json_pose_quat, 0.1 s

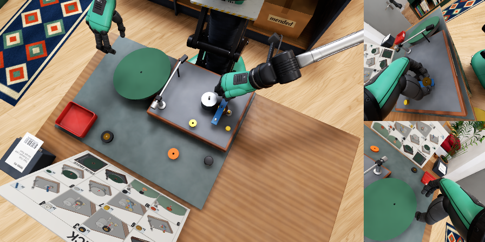R 441 -231 1050, 0 0 -100, 100 -8 0, 50, tips 15 14 124, 24 79 125, 6 79 125, -10 40 66, -22 39 60. L 423 150 943, 0 -1 -100, -26 96 -1, 18, tips 15 -28 124, 24 -62 125, 6 -61 125, -11 -42 56, -22 -42 50. Base. Camera 745 163 1588, -25 -18 -95, -40 92 -6
{"right": {"position": [0.441, -0.231, 1.050], "rotation": [0.003, 0.735, 0.678, 0.000], "gripper": 0.050, "thumb": [0.015, 0.014, 0.124], "index": [0.024, 0.079, 0.125], "middle": [0.006, 0.079, 0.125], "ring": [-0.010, 0.040, 0.066], "little": [-0.022, 0.039, 0.060]}, "left": {"position": [0.423, 0.150, 0.943], "rotation": [0.000, -0.133, 0.991, -0.003], "gripper": 0.018, "thumb": [0.015, -0.028, 0.124], "index": [0.024, -0.062, 0.125], "middle": [0.006, -0.061, 0.125], "ring": [-0.011, -0.042, 0.056], "little": [-0.022, -0.042, 0.050]}, "base": [0.000, 0.000, 0.000]}

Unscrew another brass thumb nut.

{"right": {"position": [0.442, -0.231, 1.050], "index": [0.024, 0.080, 0.125], "little": [-0.021, 0.039, 0.060]}, "left": {"position": [0.424, 0.151, 0.943], "rotation": [0.000, -0.093, 0.996, -0.002], "gripper": 0.020, "index": [0.024, -0.063, 0.125], "ring": [-0.010, -0.042, 0.056]}}
